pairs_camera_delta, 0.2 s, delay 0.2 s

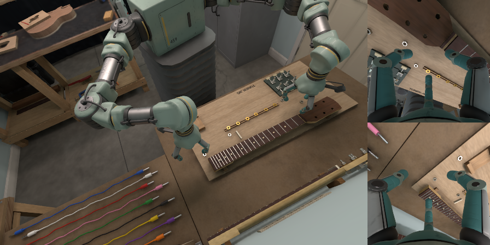R 26 96 662, 16 51 84, 72 -64 25, 87, tips 0 -55 147, 43 25 147, -43 25 147. L 482 -87 733, 16 52 84, 1 85 -52, 75, tips 0 46 147, 39 -23 146, -39 -23 146. Base. Camera 739, -16 -52 -84

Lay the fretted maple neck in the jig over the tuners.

R: position x=+97 y=-2 z=+6 rotation rx=-1.2 ry=-2.7 rz=-4.3 grip=-4 thumb thumb_x=+0 thumb_y=+5 thumb_z=+0 index index_x=-1 index_y=+0 index_z=+0 middle middle_x=+1 middle_y=+0 middle_z=+0 | L: position x=-17 y=+28 z=-11 rotation rx=+6.6 ry=+21.2 rz=+34.6 grip=+1 thumb thumb_x=+0 thumb_y=+0 thumb_z=-1 index index_x=+0 index_y=+0 index_z=+0 middle middle_x=+0 middle_y=+0 middle_z=+0 | base forward=+0 left=+0 turn_left=+0.0
